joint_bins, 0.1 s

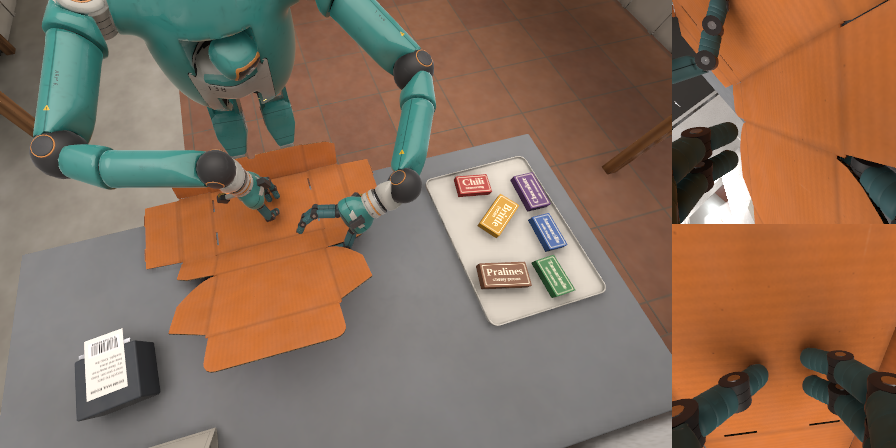R joints 88 39 -68 97 -95 73 74, 452 23 22, -9 31 -95, -100 0 9, 24, tips 0 -20 145, 12 20 147, -12 21 147. L joints 69 52 -45 72 -55 59 65, 597 103 74, 8 -87 -49, 61 43 -66, 73, tips 0 48 145, 12 -42 146, -12 -42 146. Torso joints 422. Base. Camera 862 90 753, -39 9 -92, 26 96 -1

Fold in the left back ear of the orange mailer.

128 128 128 128 128 128 128 74 128 128 128 128 128 128 128 128 128 126 131 129 135 125 127 119 169 128 131 128 128 126 128 128 126 128 128 128 128 128
